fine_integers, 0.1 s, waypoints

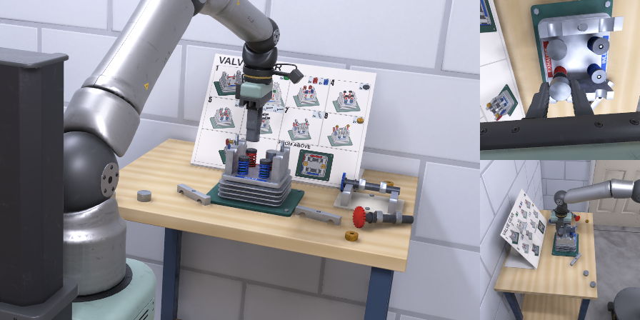R 674 -95 139, 0 0 -100, -100 0 0, 29. Camera -808 -460 545, 92 24 -29, 28 -96 8
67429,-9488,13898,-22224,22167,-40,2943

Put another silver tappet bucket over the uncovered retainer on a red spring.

67420,-9485,12432,-22219,22182,-39,0
